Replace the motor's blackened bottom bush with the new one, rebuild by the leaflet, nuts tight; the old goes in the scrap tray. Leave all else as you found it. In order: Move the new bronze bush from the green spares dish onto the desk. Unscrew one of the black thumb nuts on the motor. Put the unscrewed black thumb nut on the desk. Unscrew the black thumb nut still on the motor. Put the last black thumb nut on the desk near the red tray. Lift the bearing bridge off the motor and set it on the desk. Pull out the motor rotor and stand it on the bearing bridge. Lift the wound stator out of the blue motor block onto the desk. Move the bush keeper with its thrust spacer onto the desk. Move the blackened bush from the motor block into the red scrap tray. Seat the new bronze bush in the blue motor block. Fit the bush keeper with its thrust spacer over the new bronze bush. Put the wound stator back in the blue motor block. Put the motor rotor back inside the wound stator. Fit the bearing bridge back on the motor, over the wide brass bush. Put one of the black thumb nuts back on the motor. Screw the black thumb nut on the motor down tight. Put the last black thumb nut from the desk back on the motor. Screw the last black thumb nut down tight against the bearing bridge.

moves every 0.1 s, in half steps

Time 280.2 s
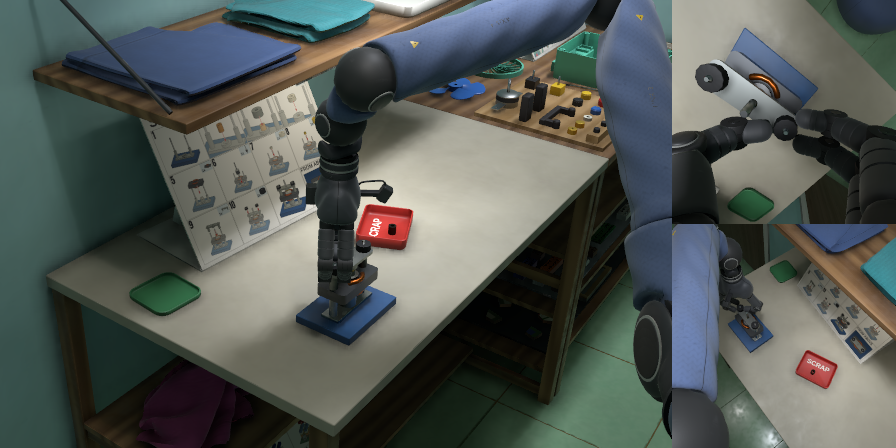C531 R505694552500600500498500400022t500477659i515521661m485521661e608585583

R502498497502460501500t500501500
R502498497502424501500
R502496497500408500500
R501496498500406500500
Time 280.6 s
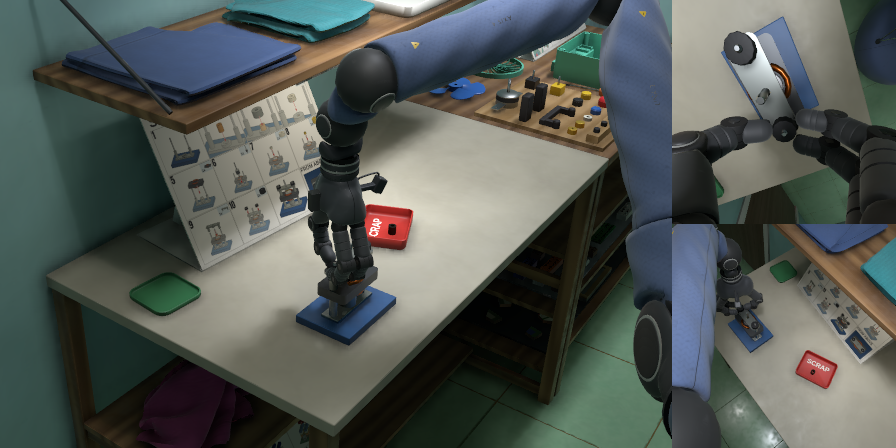C531 R505694551500600500551500414022t500477659i515521661m485521661e608583581

R500496497502404501500
R501496498503404500500
R502496497503404500500t500501499
R501498496500404500500
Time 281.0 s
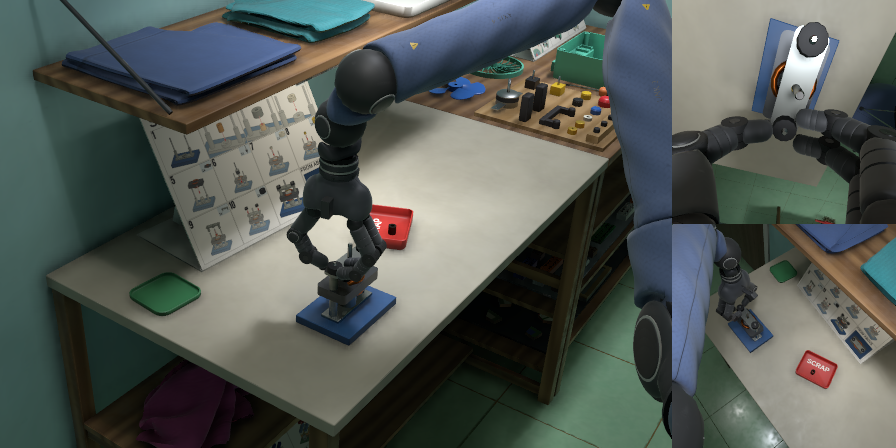C531 R504694551500600501595500469022t500477659i515521661m485521661e608578577

R501496498500418500500i500494500m500494500
R501496498500454500500
Ri500499499m500499499
Rt500506497i500498497m500498497
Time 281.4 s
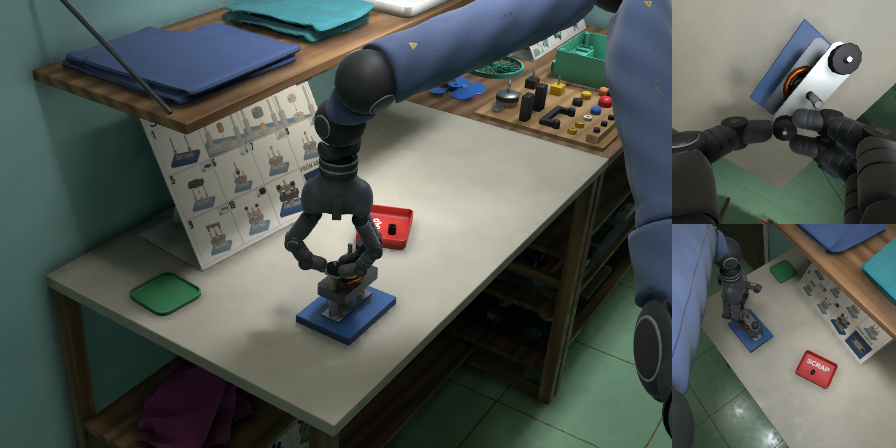C531 R504694551500600500600500498018t500477658i515518660m485517660e608576575

Rt500511494i500494495m500494495
Rt500512495i500492496m500493496
Rt500510496m500493497
hold
Ri500491496m500492497
Rt500511495i500490496m500491496
Rt500513494i500489495m500490495
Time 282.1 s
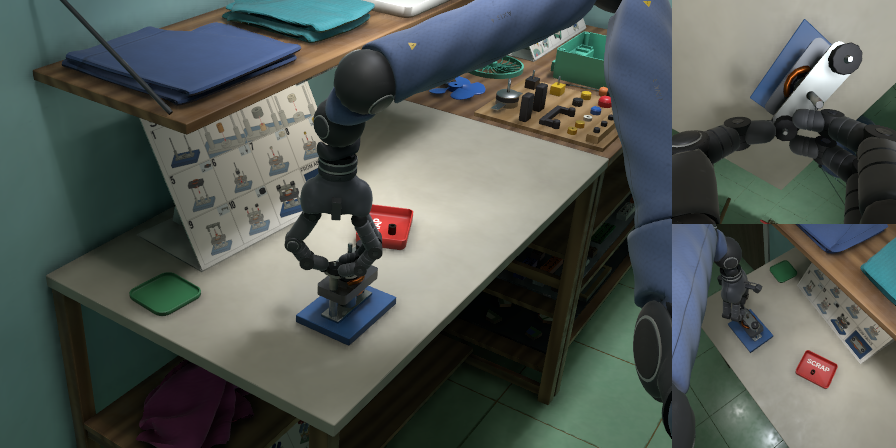C531 R504694551500600500600500498015t500480658i515518660m485517660e608576575

R504496498499520502500t500513493i500488494m500489495
R503498500499558502500
R503498500499586502500
R503498500500596500500
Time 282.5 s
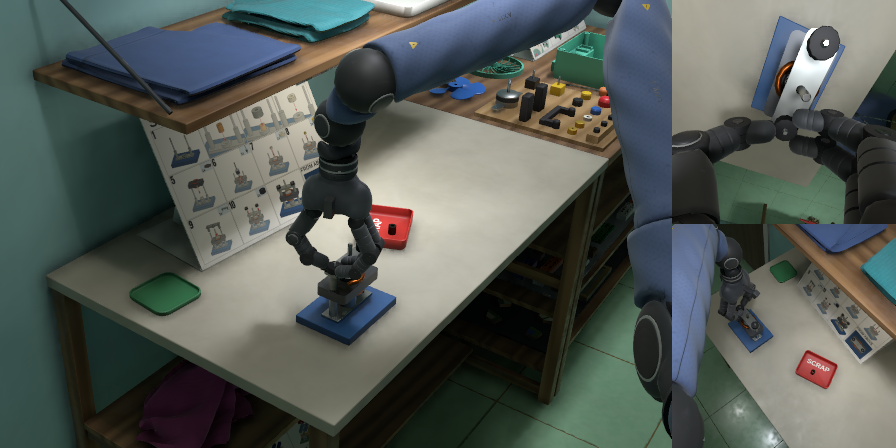C531 R504694551500600500592500462015t500480658i515518660m485517660e608579578

R504498498500596500500
R504496498502596501500
R504496498502596501500
R504498498500596500500
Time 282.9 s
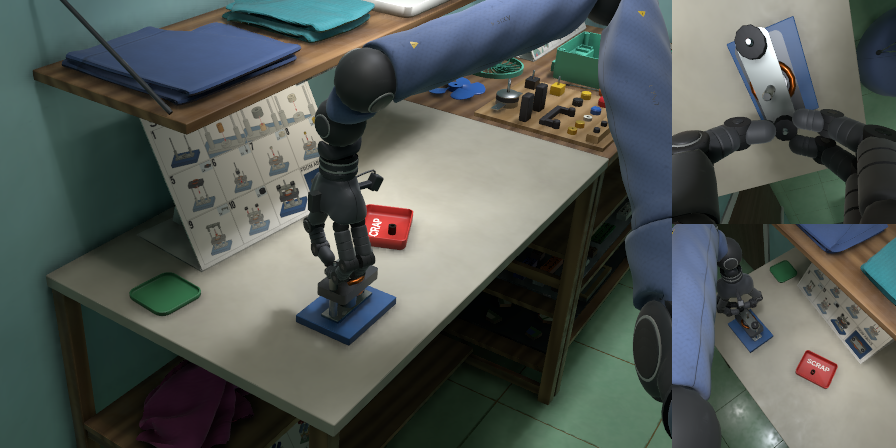C531 R504694552500600500544500410015t500480658i515518660m485517660e608583581

R504498498499594502500e501520516
R504496498500566500500
R504496498500528500500
hold
